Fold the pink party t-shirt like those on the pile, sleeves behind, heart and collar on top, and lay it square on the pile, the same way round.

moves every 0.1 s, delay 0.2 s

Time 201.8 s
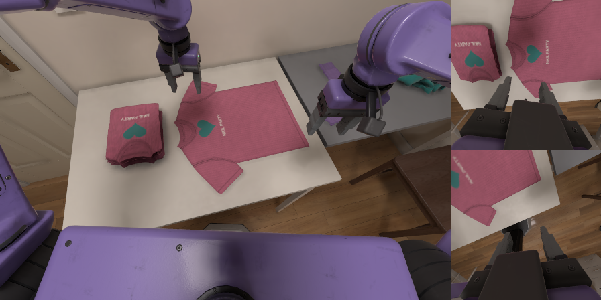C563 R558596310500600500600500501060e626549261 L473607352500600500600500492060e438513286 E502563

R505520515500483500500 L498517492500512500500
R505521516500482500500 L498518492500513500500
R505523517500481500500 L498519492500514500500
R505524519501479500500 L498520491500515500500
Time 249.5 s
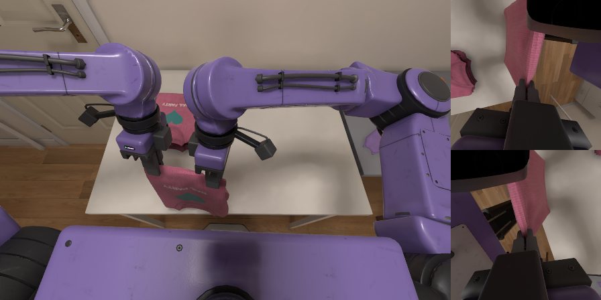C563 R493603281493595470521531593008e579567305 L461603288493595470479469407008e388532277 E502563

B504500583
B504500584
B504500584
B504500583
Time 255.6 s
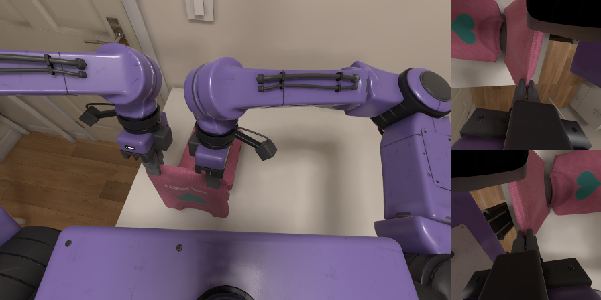C563 R494603281493595470521531593008e580566305 L461603289493595470478469407007e388531277 E502563

R505505511499500500500 L505505511
R506505513 L506506513
R506506515 L506505515499500500500
R506505517499500500500 L506505517
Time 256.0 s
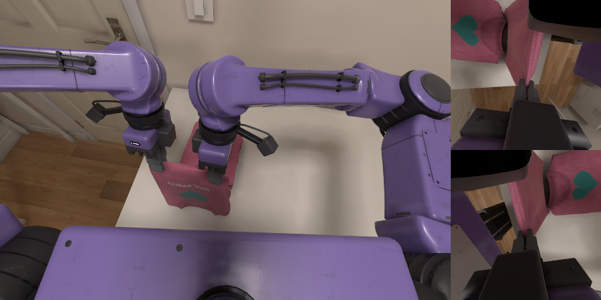C563 R495605284493595470521531593008e581567305 L462605291493595469478468408007e390531279 E502563

R506505519e506508499 L506505519499500500500
R505504521499500500500 L505504520499500500500
R505504522498500501500 L505504522
R505503523 L505503523499500501500
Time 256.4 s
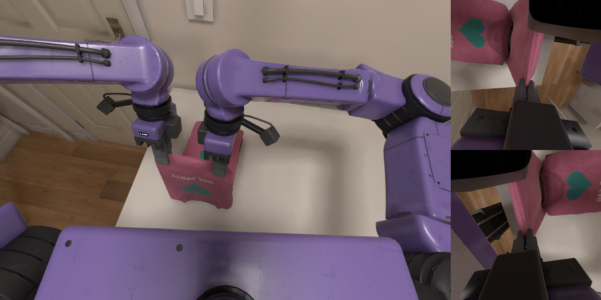C563 R497606289493595468521532592008e583569304 L464606297493594468479467408007e393531283 E502563

R506503523498500501500 L505504524498500501500
R506504523498500500500 L505504523
R505505523e501506499 L505505522498500500500e512507515
R505507522498500500500 L505506521498500500500
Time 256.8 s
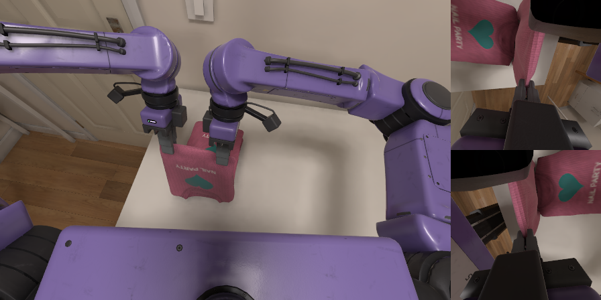C563 R499607296492594466521535591008e585571303 L466608304492594466479465409007e398531287 E502563

R504508521 L504508520
R504510520498501500500 L504510519498500500500
R504511518498501500500 L504511518
R504512516 L504512517498501501500
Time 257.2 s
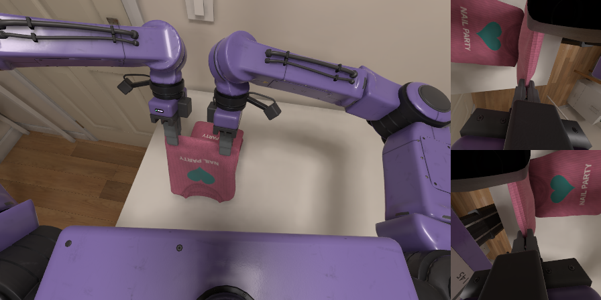C563 R500610304492593464521537591008e585572303 L467610311492593464479463410007e402533291 E502563

R504512515499500501500 L504512515
R503512513499500501500e500512499 L503513513
R503512511 L502512512499500500500
R502511509499500500500 L502511510
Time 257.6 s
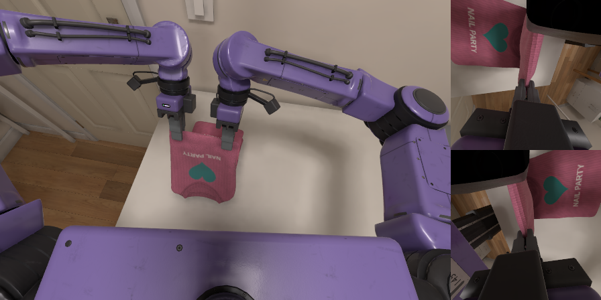C563 R501614309491592462521539590008e585575303 L469614316491592462479461410007e406535296 E502563

R501509508499500500500 L502508508499500500500
R501507506 L501507506499500500500
L501504503
hold
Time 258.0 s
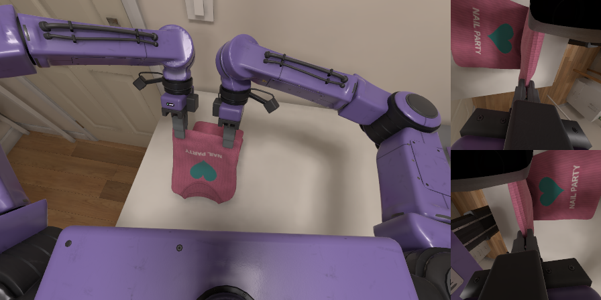C563 R502617312491592461521540589008e585578303 L469617320491592461479460411007e408537298 E502563

hold
R500500500
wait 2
R500501501499500500500 L500501502
R501503503 L501503503
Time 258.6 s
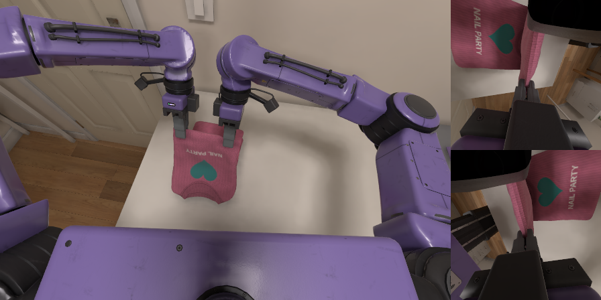C563 R502618313491592461521540589008e585578303 L469618320491591460479459411007e409538299 E502563

R501505505 L501505505499500500500
R502507508499500500500 L502507508
R502510510498500500500 L502510510498500500500
R503512512 L503512513
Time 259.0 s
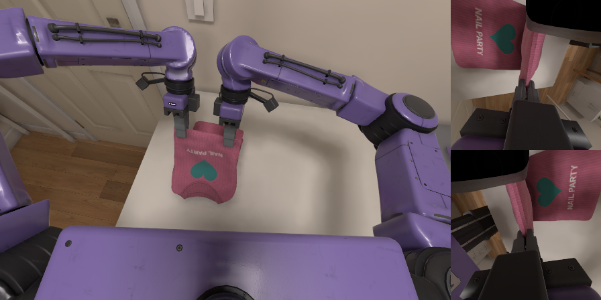C563 R503619314491591460521541589008e584579303 L470619321491591460479459411007e410539300 E502563

R503514514498500501500 L503514514498500500500
R504515516498500501500e496513499 L504515516498500501500
R504517517497500501500 L504517517497500501500
R504518519 L504518518e515518513
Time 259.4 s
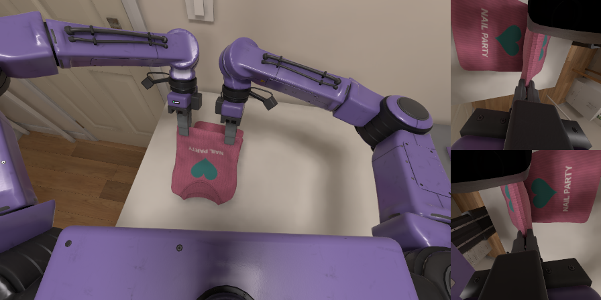C563 R503623318491590458520543588008e584580303 L471623325491590458480457412007e413541302 E502563

R505519520497501501500 L504519519497500500500e515520512
R505520520497501501500 L504520520497500500500e517521512
R505520521497500501500 L504520521497500501500e520521512
R505520521497500501500 L505520521497500501500
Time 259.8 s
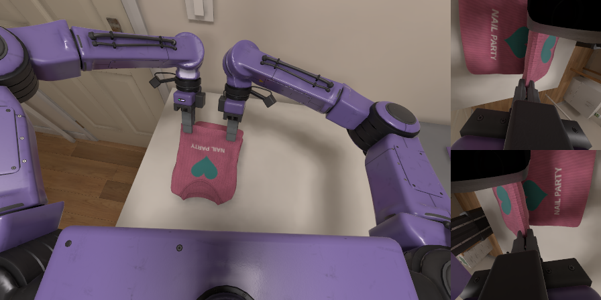C563 R505628324489589455520546587008e581584303 L472629331490589455480454414007e417546306 E502563

R505521521497500500500 L505520521497500501500
R505521521497500500500 L505521520497500501500
R504520520497500500500 L505520520497500501500
R504519519496500501500 L504519520497500500500
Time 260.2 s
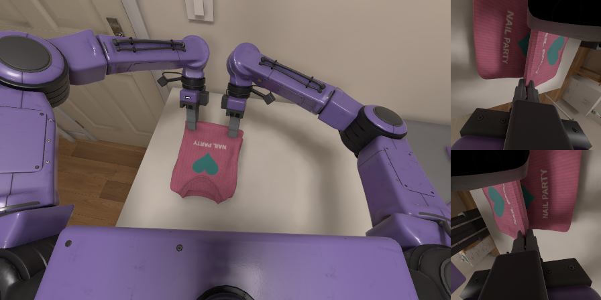C563 R507635331489587452520550585008e578587303 L473635338489587451481450416007e424553310 E502563

R504518518 L504518519497500500500
R504517518497500501500 L504518518497500501500
R503516516497500501500 L504516516497501501500
R503514515 L503515514497501501500
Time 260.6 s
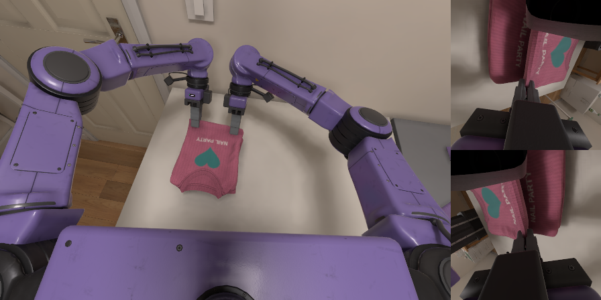C563 R508641337488585448519553583008e572589304 L475641344488585448481447418007e432561312 E502563

R503512513498501500500 L503512512
R503510511498500500500 L503511511498500500500
R502508509 L502508508
R502506506499500500500 L501506506
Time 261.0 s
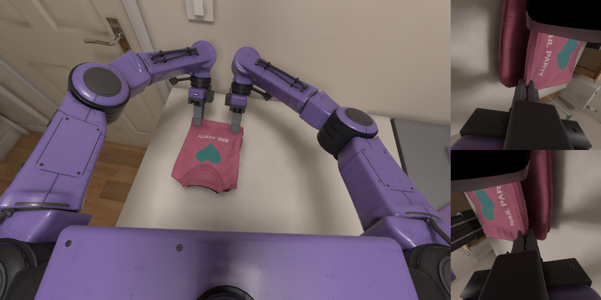C563 R509646342487583445519556581008e566590304 L476646349487583445481444420007e441569313 E502563

R501504504
L501502502
hold
hold
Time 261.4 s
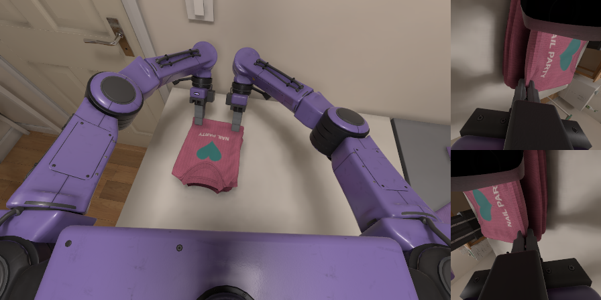C563 R510648344487582444519557580008e562590305 L477648351487582444481443420008e445574313 E502563

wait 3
R500501501501500500500 L500500501
R501501502 L501501503
R501502504502500500500 L501502504501500500500
R502502505e498503499 L502502505502500500500
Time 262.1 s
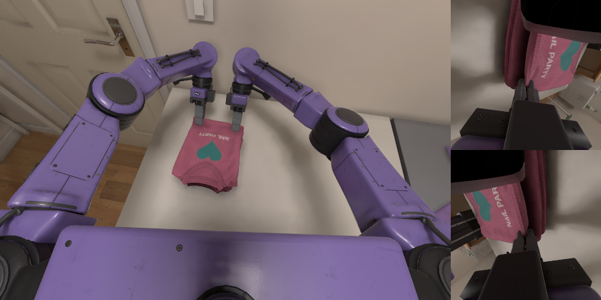C563 R510648344487582444519557580008e561590305 L477648351487582444481443420008e446574313 E502563

R502502505502500500500 L502502505
R501502504 L501502505502500500500
R501502503
hold
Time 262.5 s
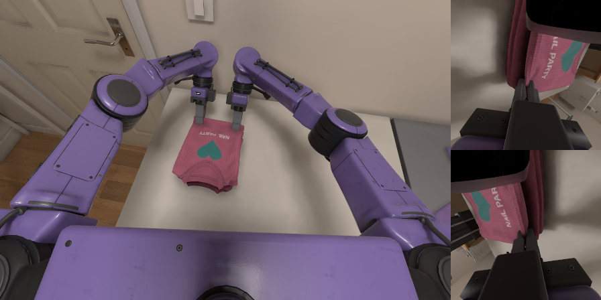C563 R510648345487583446519556581008e561591305 L477649353487583446481444419008e447575313 E502563

hold
hold
R501501502501500500522 L500501501500500500522
hold
hold
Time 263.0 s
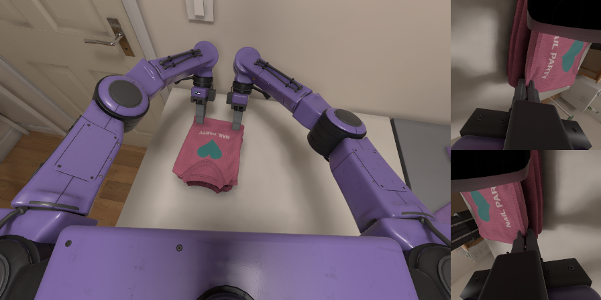C563 R510648346487583446519555581008e561591305 L477649353487583446481445419008e448575313 E502563

hold
R499500499
hold
R500500500
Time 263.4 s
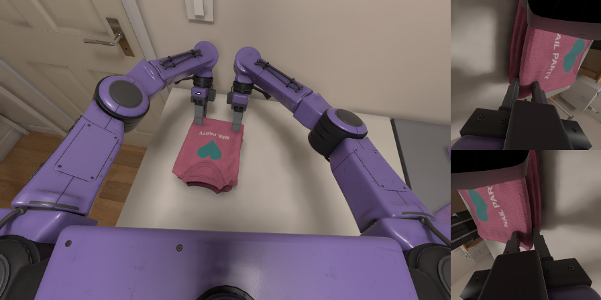C563 R510649346487584447519555582030e561591304 L477649353487583446481445419030e448576312 E502563

R501500502 L501500502501500500500
R501500505502500499500 L502500505502500499500
R501499507503500499500 L502499508504500499500
R502499509505500499500 L502499510505500499500
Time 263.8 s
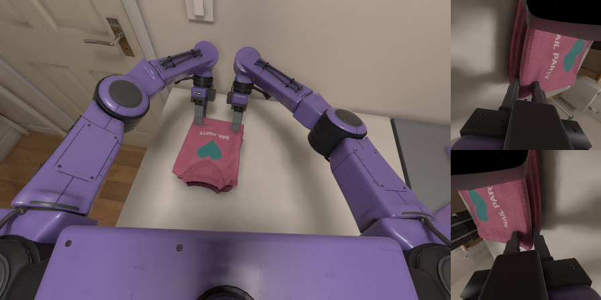C563 R510649346487584447519555582030e561591304 L477649353487584447481445419030e448576312 E502563

R503499511506500499500 L502498511506500499500
R503498513507500498500 L503498513507500499500
R504497515508500498500 L504497515508500498500
R503495516509500498500 L504496516509500498500
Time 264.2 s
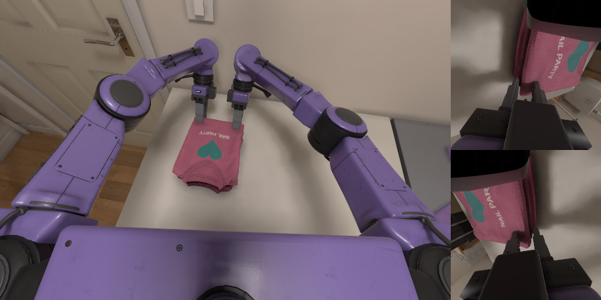C563 R511648349488587451519550584030e560590305 L478649357488586451481450416030e449575312 E502563

R503494516510500498500 L504494516510500497500
R503492515511500498500 L503492515511500497500
R503490512510500498500 L502490512510500498500
R502488508510500498500e514497501 L501488508510500498500
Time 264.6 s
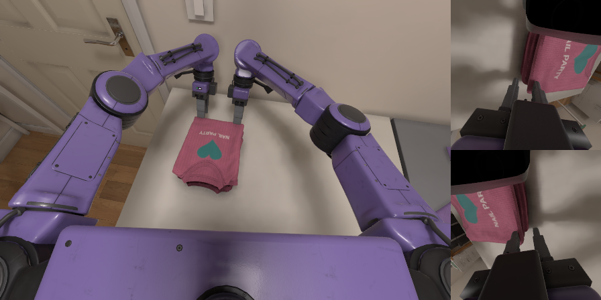C563 R512647354491591460520541589030e561588305 L479647361491591460479459411030e448573312 E502563

R501486506509500498500e514497500 L501486506509500498500
R501485504508500498500e513497500 L501485504508500498500
R501484503507500498500 L501484503507500498500e483482499
R500484502506500499500 L501483502506500498500
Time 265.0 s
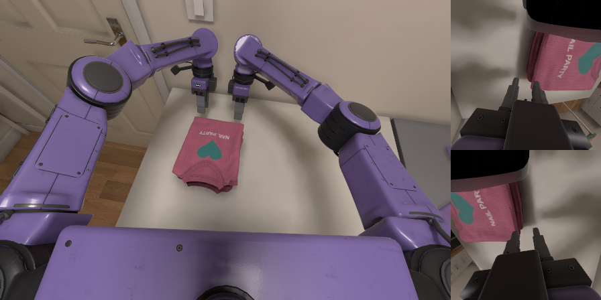C563 R513643357493595470521531593030e565587305 L480644364493595470478469407030e443566313 E502563

R501484501505500499500 L501483501505500499500
R500484501505500499500 L501484501505500499500
R500486500 L501486500
R500489500503500499500 L500488500503500499500
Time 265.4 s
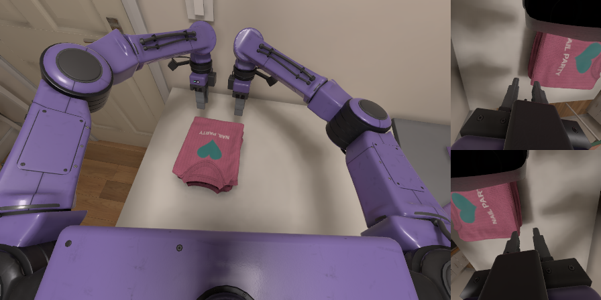C563 R513638358495597477522524595030e569585305 L480638365494597477478476405030e438560312 E502563

R500493500
hold
hold
hold
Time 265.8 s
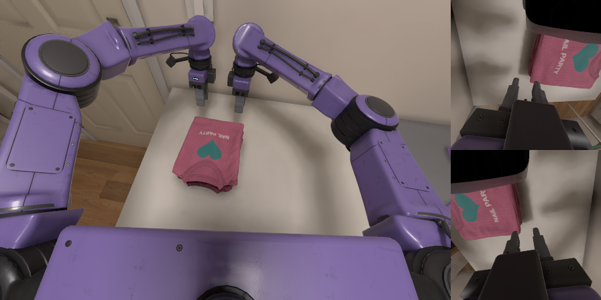C563 R513635358495598480522520595030e571583306 L480635365495598480478479405030e436556312 E502563

R502496497501500500540 L497496498501500500540
R505493494502500500540 L494493496502500500540
R508488490503500499540 L490488494503500499540
R511485486504500499526 L487484491504500499524
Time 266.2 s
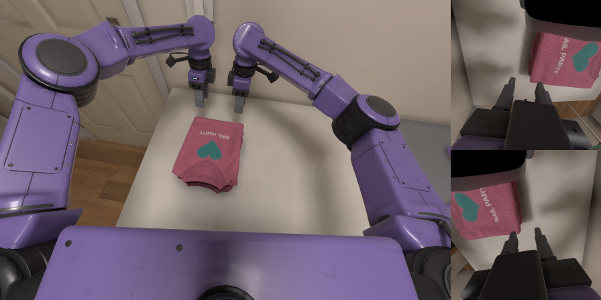C563 R513634357496598481522520595053e571582305 L480634365495598480478480405059e435555311 E502563

R514481483505500499500e530494494 L483480488505500499500
R516479479506500499500e534493492 L480478486506500499500
R518477476507500498500e534492491 L478477483507500498500
R519477472507500498500 L476477480507500498500
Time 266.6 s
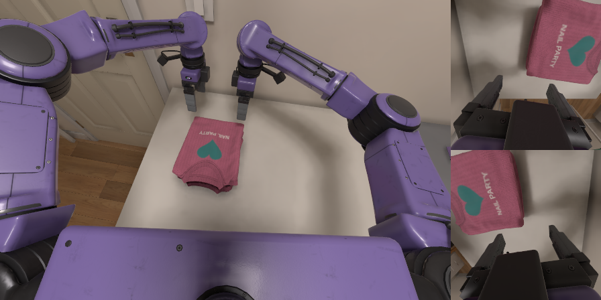C563 R517629353496599486522515596094e579580304 L475629362496599485478485404094e428549309 E502563

R520478469506500498500 L473478476506500498500
R521479465504500499500 L472479474504500499500e459482475
R521480463502500499500 L471480471503500499500
R521481460501500499500e533489482 L471481470502500500500
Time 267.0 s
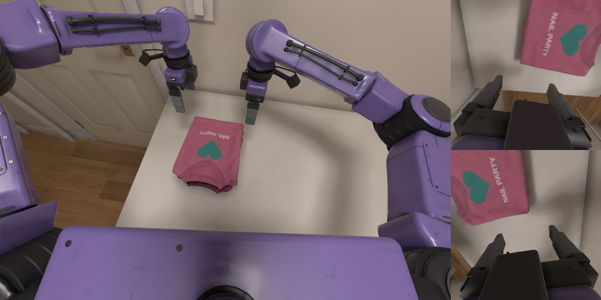C563 R523622344498600494523506597094e591577301 L467622356499600493477493403094e416540303 E502563

R521482460501500499500 L470482468502500500500
R521483459502500499500 L470483467
R520485459 L471485466501500500500
R519486459501500500500 L472487466501500500500e466500466
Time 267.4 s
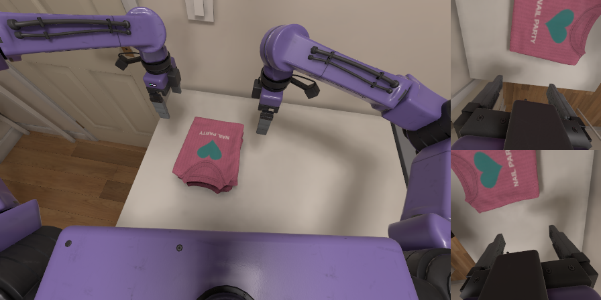C563 R529616332499600497523503597094e602574295 L458616347499600497477497403094e402536294 E502563

R517489460501500500500 L474489468501500500500e467503466
R516491463 L475491469501500500500e470506468
R514493466501500499500 L479493472e474507471
R512494470 L481495475
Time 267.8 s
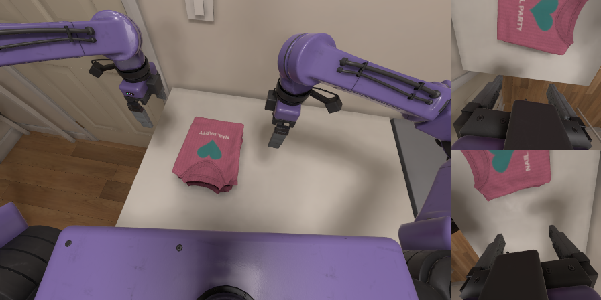C563 R535611319499600499523501597094e611570288 L449611336500600499477499403094e391534283 E502563

R509496476 L485496480500500500500
R507497482 L488497484
R505499489 L492499490
L496500495500500501500
